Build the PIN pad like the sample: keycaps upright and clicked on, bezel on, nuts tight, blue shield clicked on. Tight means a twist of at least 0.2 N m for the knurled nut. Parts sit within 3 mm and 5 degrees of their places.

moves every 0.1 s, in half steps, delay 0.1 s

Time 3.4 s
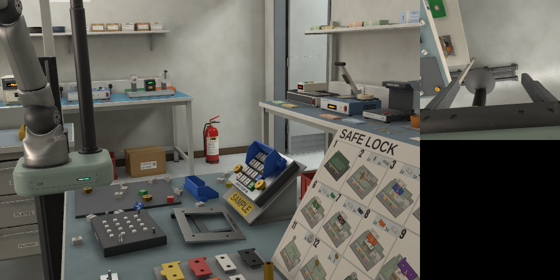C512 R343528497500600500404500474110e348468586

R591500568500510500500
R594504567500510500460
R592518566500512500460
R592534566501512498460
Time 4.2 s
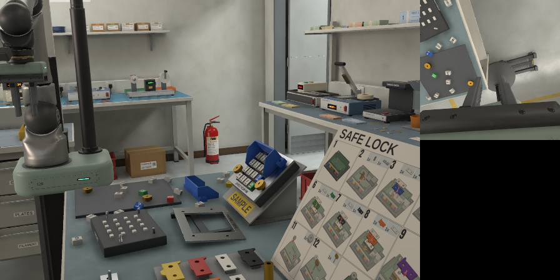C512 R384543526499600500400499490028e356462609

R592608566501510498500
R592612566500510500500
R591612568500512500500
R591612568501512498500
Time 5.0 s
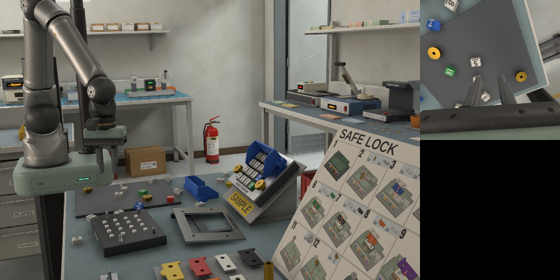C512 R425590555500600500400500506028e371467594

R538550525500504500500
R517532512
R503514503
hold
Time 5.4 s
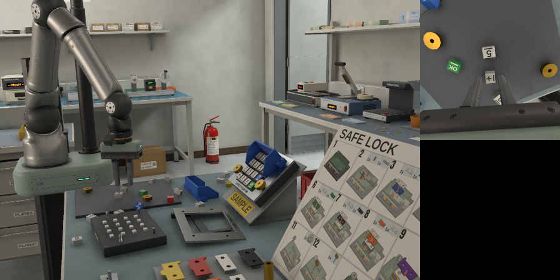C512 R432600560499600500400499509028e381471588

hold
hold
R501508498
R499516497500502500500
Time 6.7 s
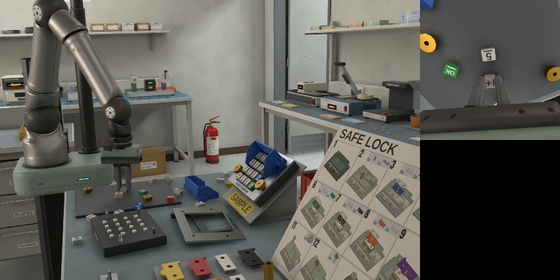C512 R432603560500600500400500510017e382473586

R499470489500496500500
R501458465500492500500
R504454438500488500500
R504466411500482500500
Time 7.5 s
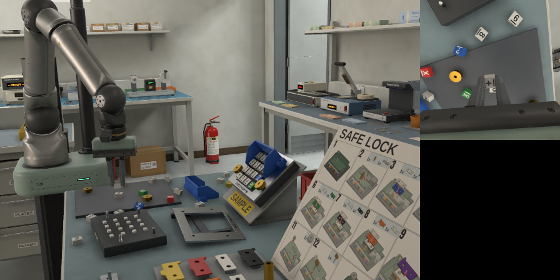C512 R432592534500600500400500490017e377476577

R505502388500476500500
R505502388498476499500
R505502390498476499500
R504506404498480499500
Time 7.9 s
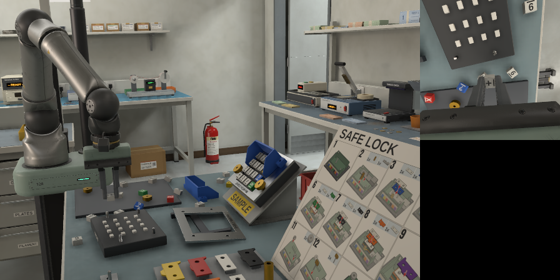C512 R433592509500600501404500472017e378486562

R503512425498486499500
R504514457498492499500
R502512482498496499500
R499506496
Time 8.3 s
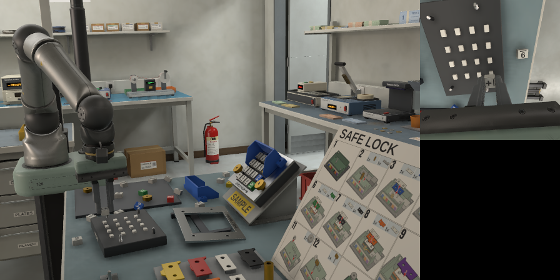C512 R434594492500600500408500461017e379496553

hold
hold
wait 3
R502500501
hold
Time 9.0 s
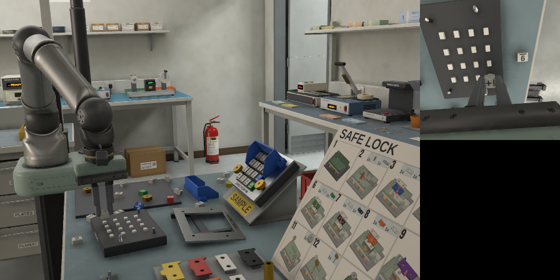C512 R434595492500600500408500460017e379496553

R502500501
hold
hold
R498508499
R498516499498500499500
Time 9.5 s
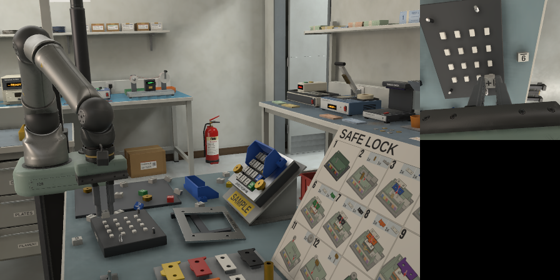C512 R434595492500600500408500460017e379496553

R498518499
R498516499
R500514500
R502514501
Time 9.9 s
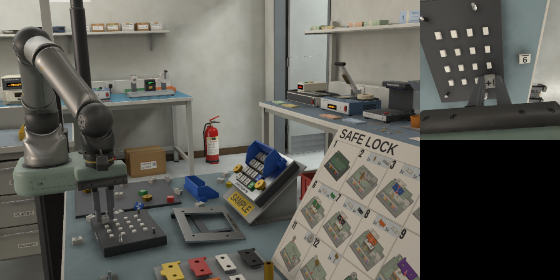C512 R433598492500600499408500460017e380497552

R500518500
R503522499
R503522499
hold
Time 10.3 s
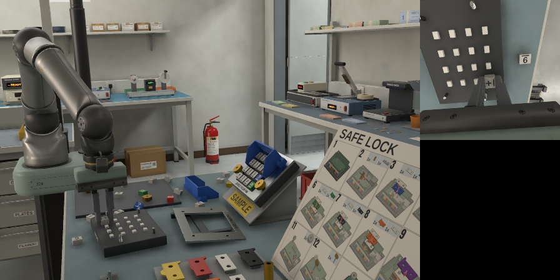C512 R433599492500600499408500460017e380498551

hold
R503514499
R503508499
R503504499
R503500499500500500515
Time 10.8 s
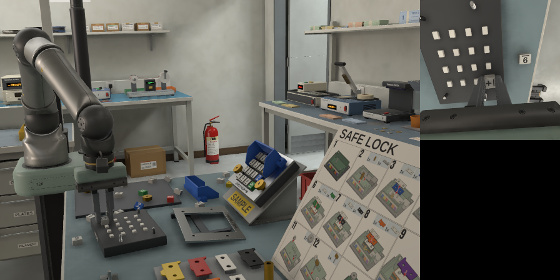C512 R433599492500600499408500460017e380498552

R503500499500500500506
hold
hold
R498496499
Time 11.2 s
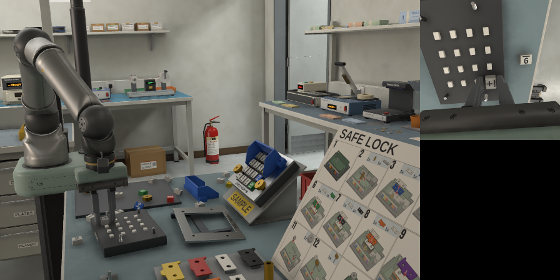C512 R434599492500600499408500460023e380498552

R497482497
R492470491500500500507
R475470473
R458482455
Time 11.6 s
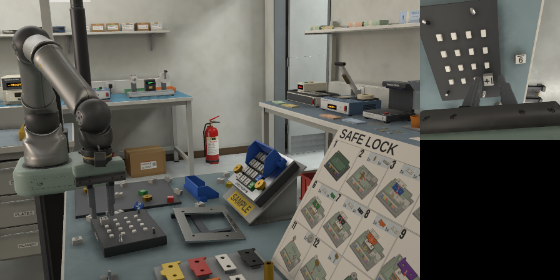C512 R432594490500600499408500460030e379496552

R450510446502500501500e472526470
R454536449
R469542465
R486536485
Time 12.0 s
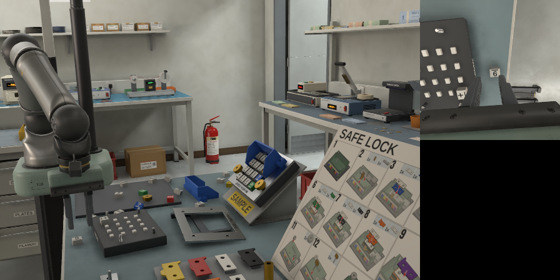C512 R422598479500600500408500460030e374501547

R497520495
R498508499
hold
R500500500
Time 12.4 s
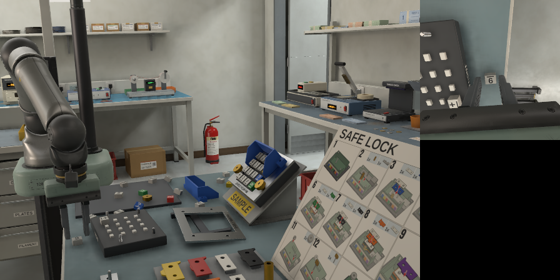C512 R421602478500600500408500460030e374504545

hold
R499508502
R497514501
R498512499
R500508500
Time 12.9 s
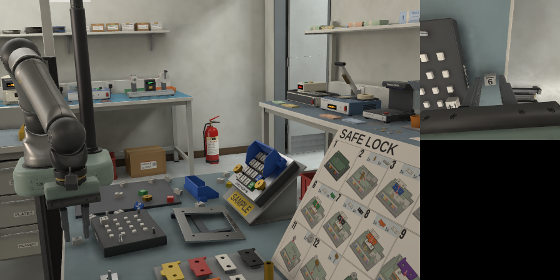C512 R421604478500600500408500460030e374504545

hold
R500502500500498500479
hold
hold
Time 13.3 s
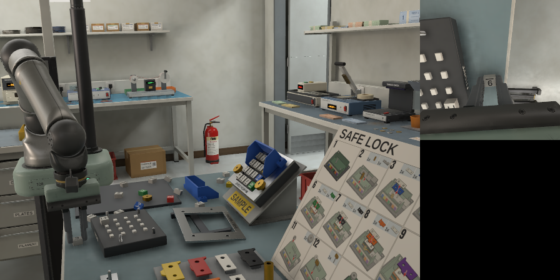C512 R421604478500600500409500459020e374505544

hold
R500498500500502500500
R502484501500504500500
R506470502500510500500
R516458503501528498500
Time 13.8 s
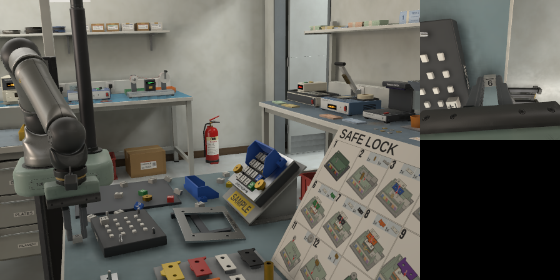C512 R421602478500600500408500462020e374504545

R528454505503550499500
R539466504502572501500
R546484507499586502500
R550496508499590502500
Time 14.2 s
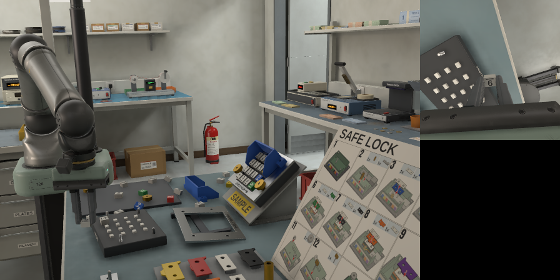C512 R428594479500600500400500505020e379502548

R550498508500592500500
R549500505498594499500
R547500505498590499500
R542502506500578500500
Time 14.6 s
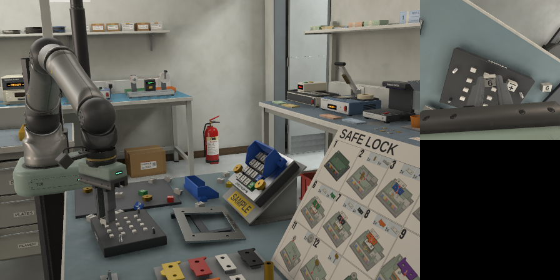C512 R439593481500600500427500569020e390504551

R532506504501562498500
R520506502499536497500
R508504501500516500500
hold
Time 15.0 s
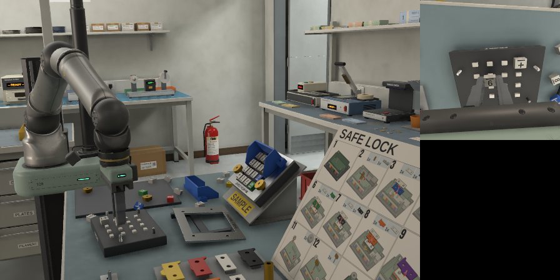C512 R445594481500600500459500591020e396507553

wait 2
R500500500
R500502500
R497508501499500502500
R496514501
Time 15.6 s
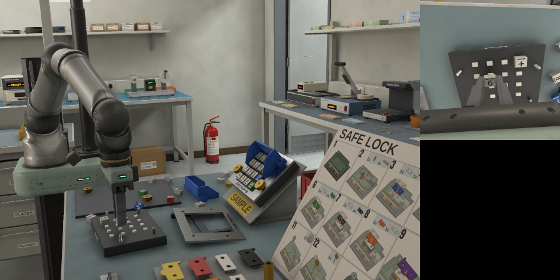C512 R445595481500600500460500592020e397508553

R497516501
R497514501
R500514500
R500514500e496506492
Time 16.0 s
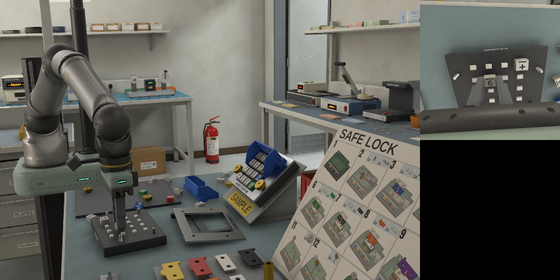C512 R444598482499600500460500592020e397508552

R500518500
R500524500
hold
hold
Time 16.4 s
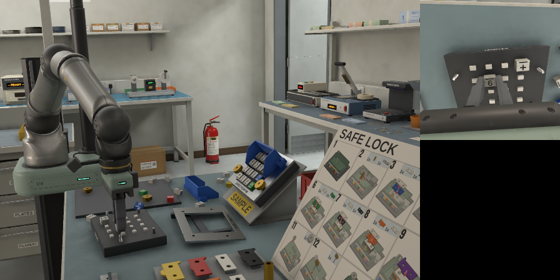C512 R445598482500600500460500592020e397509552

R498516499
R498508499
R498504499
R500502500499500502515
R500500500499500502506
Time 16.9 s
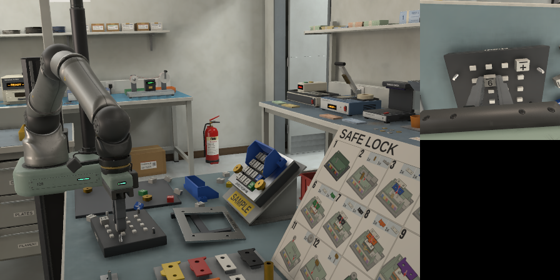C512 R445598482500600500460500592020e397509552

hold
hold
R499498502
R501488504
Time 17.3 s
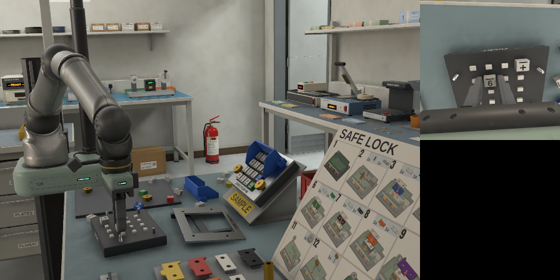C512 R444598482499600500460500592026e397509552

R507476511500498500504
R521470532500492500500
R533470559500488500500
R548480583500484500500
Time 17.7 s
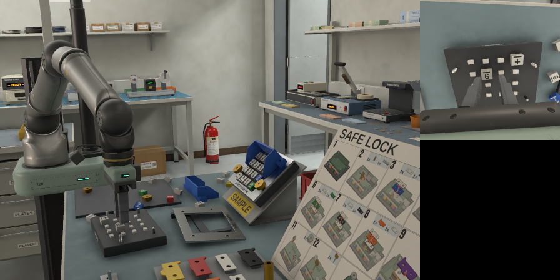C512 R447594485499600500457500591030e397505554

R558492599502480501500
R564500607502478501500
R562500607500478500500
R562500607500478500500
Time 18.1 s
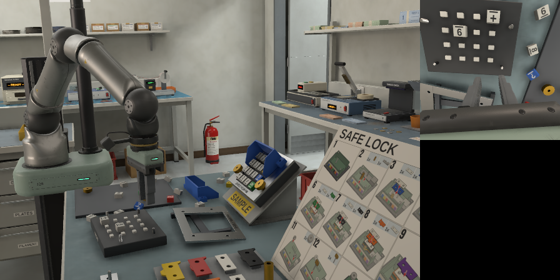C512 R459592506499600500445499583030e401497565

R562500607501478498500
R561500609503478499500
R562498607500480500500
R562500605500480500500e524496535
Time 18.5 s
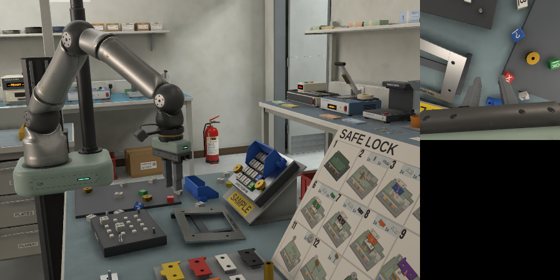C512 R473591529500600500432500573030e406492575

R562500607500478500500
R562502607502478501500
R563502609502478501500
R562508607501478498500
